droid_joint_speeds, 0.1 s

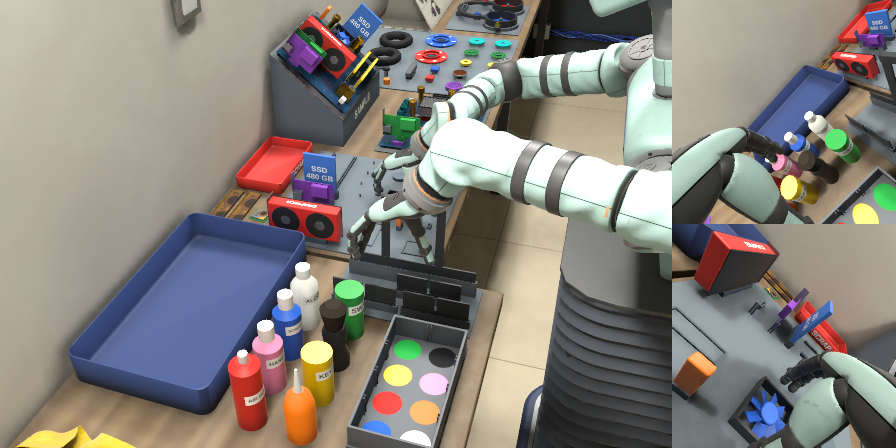R joints 78 36 -62 107 75 -117 122, 544 -36 28, 0 0 -100, 100 -9 0, 66, tips 13 0 105, 17 79 106, 3 79 105. L joints 70 129 -46 123 -90 66 -173, 424 408 233, -6 0 -100, -100 -1 6, 81, tips 13 10 103, 18 -89 104, 3 -90 105. Torso joints 158. Base. Camera 216 1151 841, 30 -76 -58, -94 -34 -4

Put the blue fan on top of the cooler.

[-0.07, 0.01, 0.00, -0.01, -0.09, 0.12, -0.05, 0.24, 0.000, 0.027, 0.000, 0.000, -0.026, 0.000, 0.000, -0.025, 0.000, 0.00, 0.00, 0.00, 0.00, 0.00, 0.00, 0.00, 0.00, 0.000, 0.000, 0.000, 0.000, 0.000, 0.000, 0.000, 0.000, 0.000, 0.000, 0.000, 0.000, 0.00]
